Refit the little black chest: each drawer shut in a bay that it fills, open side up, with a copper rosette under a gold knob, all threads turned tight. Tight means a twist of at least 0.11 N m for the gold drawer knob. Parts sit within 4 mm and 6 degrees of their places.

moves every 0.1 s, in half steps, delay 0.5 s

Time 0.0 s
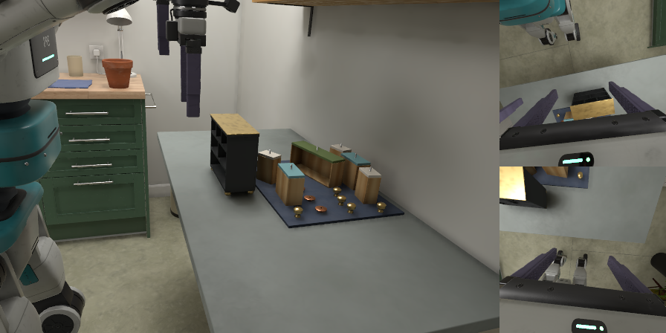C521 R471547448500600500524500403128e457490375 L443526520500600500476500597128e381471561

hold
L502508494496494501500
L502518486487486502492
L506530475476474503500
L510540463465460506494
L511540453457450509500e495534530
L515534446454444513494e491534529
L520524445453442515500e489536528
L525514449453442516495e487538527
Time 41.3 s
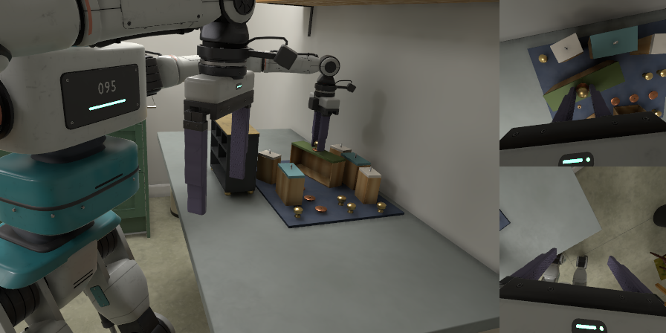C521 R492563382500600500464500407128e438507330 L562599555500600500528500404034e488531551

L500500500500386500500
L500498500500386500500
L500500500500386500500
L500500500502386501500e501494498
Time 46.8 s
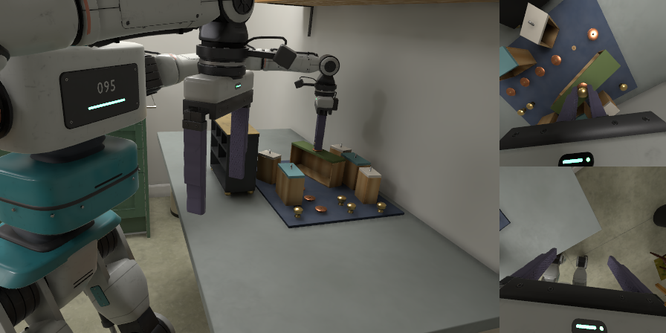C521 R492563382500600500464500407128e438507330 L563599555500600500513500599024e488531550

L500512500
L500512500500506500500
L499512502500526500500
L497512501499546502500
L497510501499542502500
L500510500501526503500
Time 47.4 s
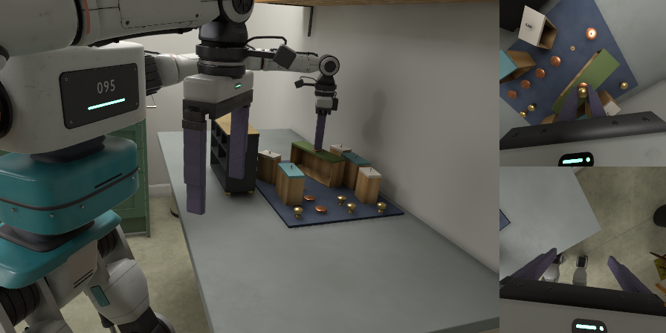C521 R492563382500600500464500407128e438507330 L563599555500600500514500599023e488531551

L500508500502514501500
L500508500500508500500
hold
hold
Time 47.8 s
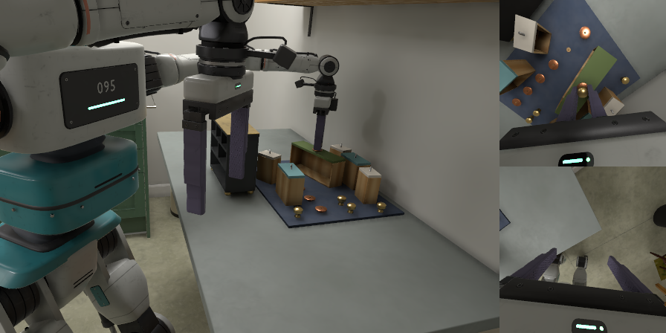C521 R492563382500600500464500407128e438507330 L563599555500600500538500593024e487531551

L500508500500510500500
L500508500500522500500
L500508500499538502500
L500508500499548502500
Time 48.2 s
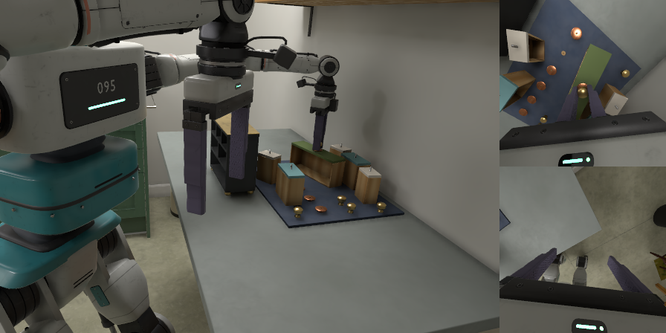C521 R492563382500600500464500407128e438507330 L563599555500600500543500590023e487531551

L500506500502542501500
L497506501502528501500e497494501
L499506502500516500500
L499506502500508500500
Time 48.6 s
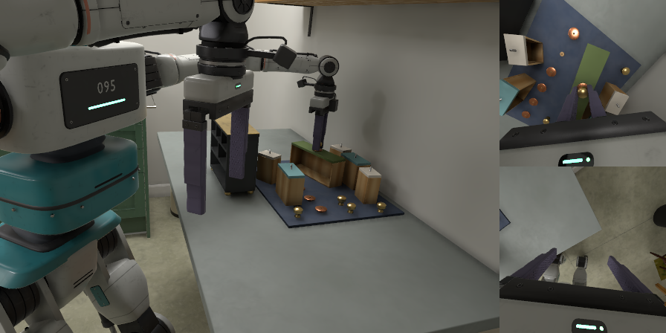C521 R492563382500600500464500407128e438507330 L563599555500600500557500582024e488532551

hold
hold
L500502500
L500500500500504500511
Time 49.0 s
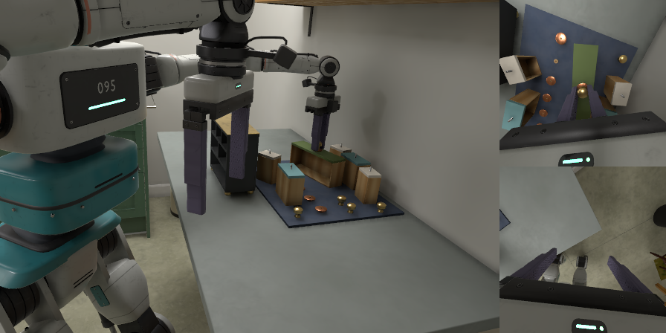C521 R492563382500600500464500407128e438507330 L562599555500600500572500569024e487531551

hold
hold
L500500500500500500500
L500498500500498500500
L500498500501486496500
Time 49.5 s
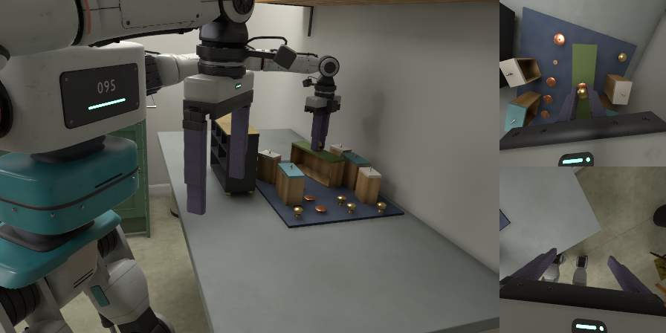C521 R492563382500600500464500407128e438507330 L562599555500600500573500568024e487531551

L502498501504472493500
L501498503506454487500
L500498500504438480500
L500498500503428476500
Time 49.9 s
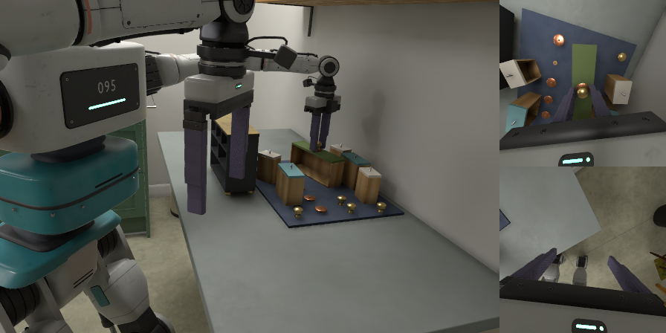C521 R492563382500600500464500407128e438507330 L562599555500600500574500567035e487531551

L501498503500422473500
L501498503497420470500
L502496501493420468500
L502496501491428470500
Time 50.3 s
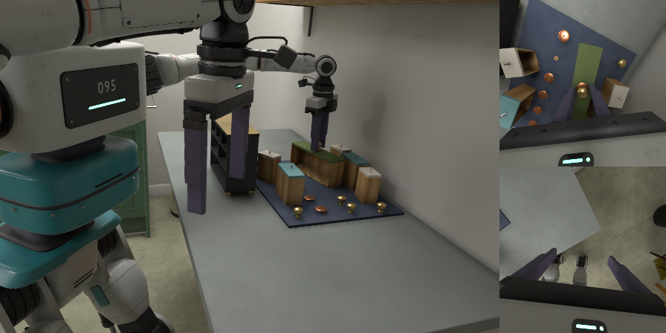C521 R492563382500600500464500407128e438507330 L563599555507600505552492585035e481532556

L502498501490438474500
L499500502492456481500
L499500502494472487477
L500500500496486492500
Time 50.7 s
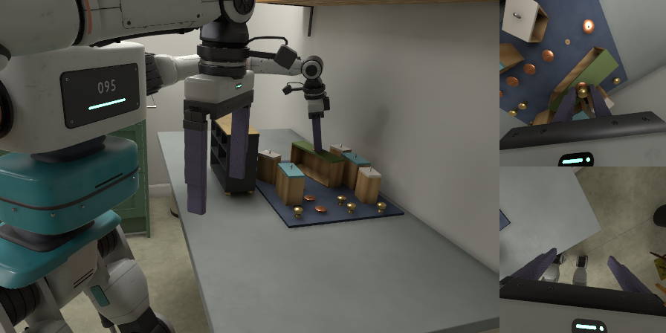C521 R492563382500600500464500407128e438507330 L563598556524596514493487599035e472536563

hold
L500500500
hold
hold
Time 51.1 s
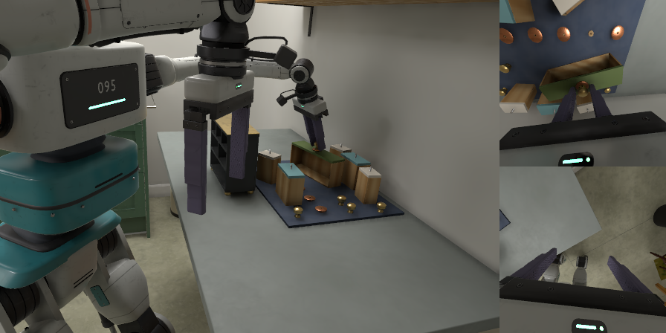C521 R492563382500600500464500407128e438507330 L563598556534592520453498588035e468538565

hold
hold
L494484500502496501500
L485466500499490502500
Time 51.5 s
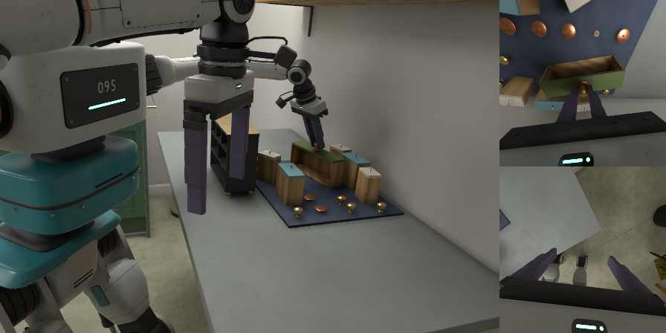C521 R492563382500600500464500407128e438507330 L563598556536591520450501586023e468538565

L472454510497474501500
L455452530497458501500
L443466553499444504500
L438484570499432504500
L441492572499428502500
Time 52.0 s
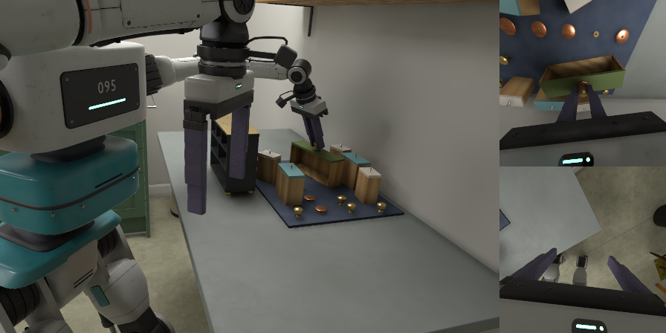C521 R492563382500600500464500407128e438507330 L562595556535591522448500585023e467538565

L448492565500428500500
L461490555502428501500
L475490545502428501500
L490488532502430501500
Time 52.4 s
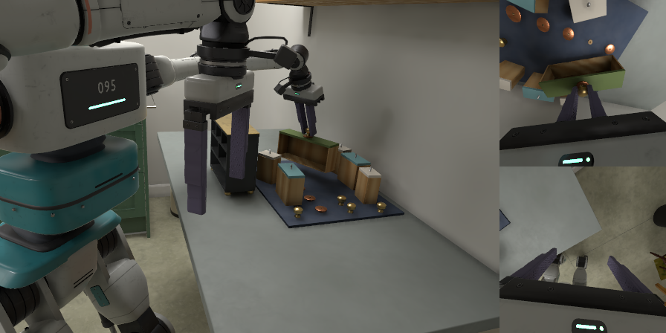C521 R492563382500600500464500407128e438507330 L552587564524592530421500561023e465538566

Re500502500 L499488523502432501500e549470472
L504488514504440499500
L506486513506450500500
L504494508504466501500
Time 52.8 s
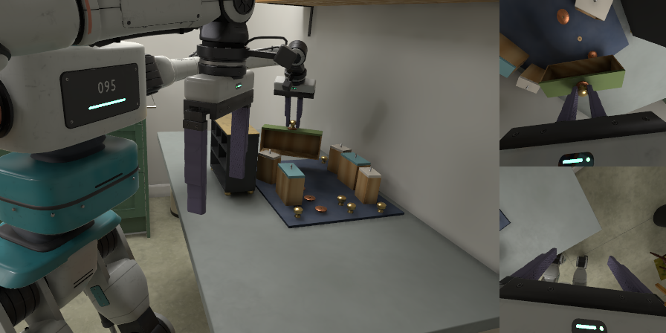C521 R492563382500600500464500407128e438507330 L541585578503593538400500509023e468537565

L503494503503480499500
L501496503503490499500
L499498502502496501500
hold
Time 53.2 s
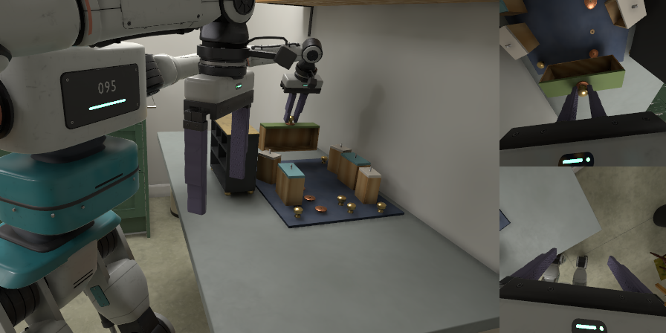C521 R492563382500600500464500407128e438507330 L541583583484592536408500460023e479531558

L500498500500500500500
hold
hold
L500500500
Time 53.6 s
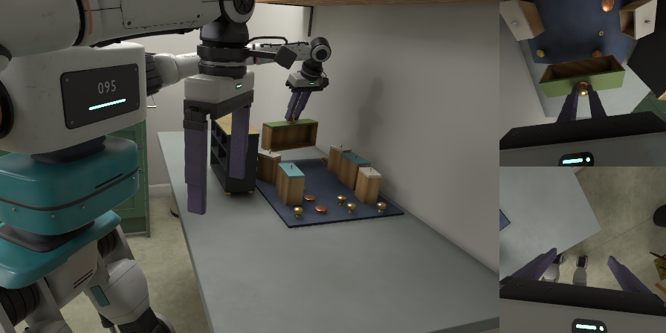C521 R492563382500600500464500407128e438507330 L541582584478591535415500447023e481530556

hold
hold
B495500505
B485500513
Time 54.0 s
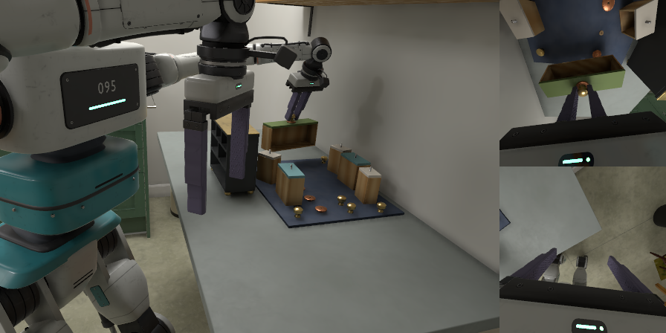C521 R492563382500600500464500407128e438507330 L541582584479591535415500447023e481530556

B475499522
L494498505 B466499531
B457499538
R499500502 B450498544
L497498501 B444497550
L496498501500498500500 B439497555
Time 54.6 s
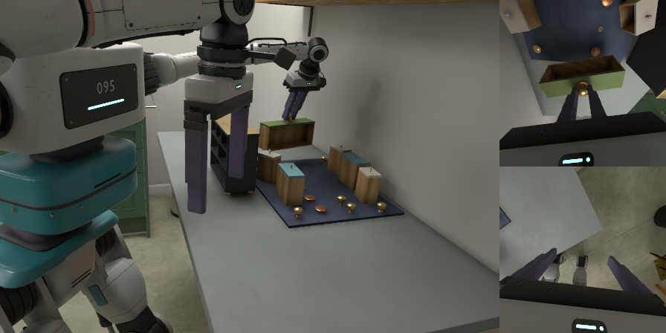C521 R490564386500600500466500406128e437507334 L534582589477591535417500445023e472530561

L498498499 B436497558
R499498502 B434496559
B434496559
B436497557
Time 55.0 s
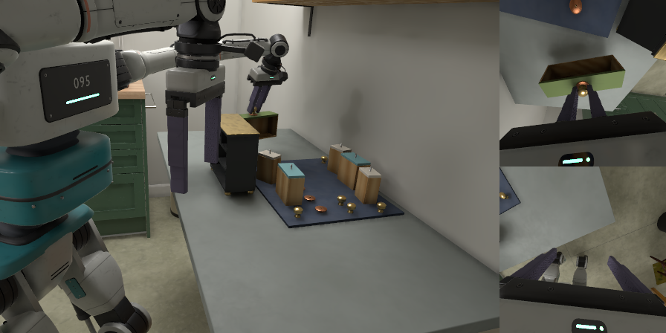C521 R475563406500600500480500402128e431507346 L489582614473591531425500433023e434530576

L500498500 B440497555
B444497551
B450498545
B457498539
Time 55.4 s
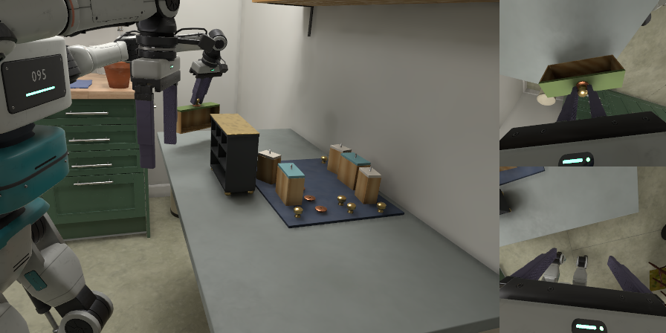C521 R455563426500600500496500400128e420507362 L435582633468591525438500422023e381530588

R503502499 B465499532
L505498497 B474499523
B484500514
R503502497 L507500498
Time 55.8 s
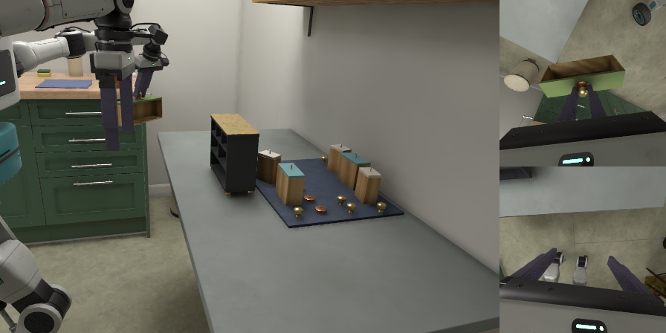C521 R429563444500600500515500401128e408507373 L372582644464591519453500412023e334530590

L504500499
hold
hold
hold
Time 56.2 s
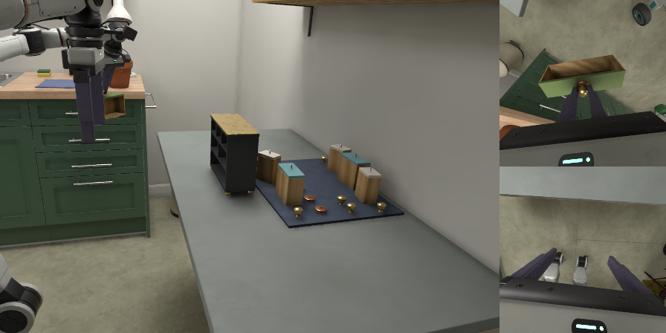C521 R418563450500600500522500402128e402507378 L347582645463591517459500409023e312530588

hold
hold
L507498492496512499500
L514498481492528498500
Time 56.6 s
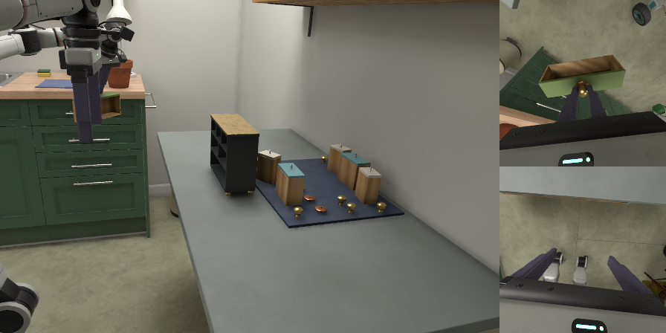C521 R418563450500600500522500402128e402507377 L346582645462591517460500408023e312530588

L522496471488544498500
L527494462484558497500
L535492455482570496500
L537494451484576497500
